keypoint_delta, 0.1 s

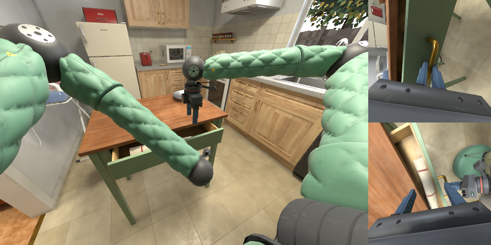R 36 292 498, 0 100 0, 28 0 -96, 71. L -26 454 404, -36 53 77, 22 85 -48, 12. Base. Camera 1240, 0 55 84, 100 0 0

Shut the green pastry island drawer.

R500500500 L490500524496489506501509495 B500500500
